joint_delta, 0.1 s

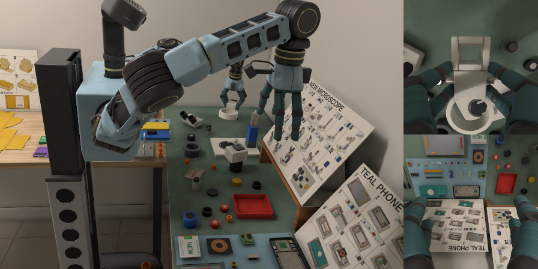R joints 160 43 -140 73 -50 110 105, 443 -357 1227, 0 0 -100, 0 100 0, 112, tips 19 -66 131, 19 66 131, -19 66 131, -19 -66 131. L joints 108 60 -108 83 -91 90 -3, 534 412 959, 6 17 -98, 91 -41 -2, 42, tips 19 28 130, 19 -29 131, -19 -27 131, -19 26 130. Torso joints 647. Base. Camera 169 -1008 1530, 14 88 -46, 99 -12 7

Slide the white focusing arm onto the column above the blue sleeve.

R500501500501500499500500 L525489520524523509364486t500474491i500539483m500536484r500466484 B500500500
